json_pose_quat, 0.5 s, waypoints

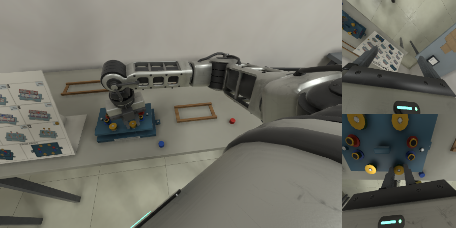R 418 -102 901, 0 0 -100, -24 -97 0, 25. L 411 368 1353, 0 0 -100, 0 100 0, 110. Base. Head -36 52. Camera 101 -44 1330, 50 -36 -79, -59 -81 0
{"right": {"position": [0.418, -0.102, 0.901], "rotation": [0.001, -0.992, 0.123, 0.002], "gripper": 0.025}, "left": {"position": [0.411, 0.368, 1.353], "rotation": [0.000, 0.000, 1.000, 0.000], "gripper": 0.110}, "base": [0.000, 0.000, 0.000], "head": [-0.630, 0.909]}

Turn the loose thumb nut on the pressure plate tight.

{"right": {"position": [0.418, -0.102, 0.900], "rotation": [0.002, -0.782, 0.623, 0.001], "gripper": 0.000}}
